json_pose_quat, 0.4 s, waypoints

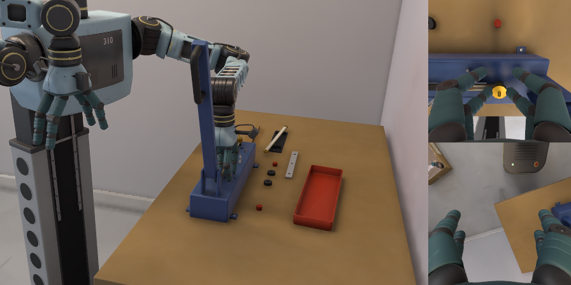R 329 -262 304, 0 0 -100, 0 100 0, 112, tips 19 -66 131, 19 66 131, -19 66 131, -19 -66 131. L 446 123 101, 7 2 -100, 33 -94 0, 36, tips 19 26 131, 19 -26 131, -19 -18 133, -19 18 132. Base. Camera 1034 -813 640, -51 77 -38, 82 57 3
{"right": {"position": [0.329, -0.262, 0.304], "rotation": [0.001, 0.000, -1.000, -0.001], "gripper": 0.112, "thumb": [0.019, -0.066, 0.131], "index": [0.019, 0.066, 0.131], "middle": [-0.019, 0.066, 0.131], "ring": [-0.019, -0.066, 0.131]}, "left": {"position": [0.446, 0.123, 0.101], "rotation": [0.004, -0.985, -0.168, -0.034], "gripper": 0.036, "thumb": [0.019, 0.026, 0.131], "index": [0.019, -0.026, 0.131], "middle": [-0.019, -0.018, 0.133], "ring": [-0.019, 0.018, 0.132]}, "base": [0.000, 0.000, 0.000]}

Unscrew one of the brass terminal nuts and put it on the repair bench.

{"right": {"rotation": [0.001, 0.000, -1.000, 0.000]}, "left": {"index": [0.019, -0.027, 0.131], "middle": [-0.019, 0.000, 0.126], "ring": [-0.019, 0.000, 0.126]}}
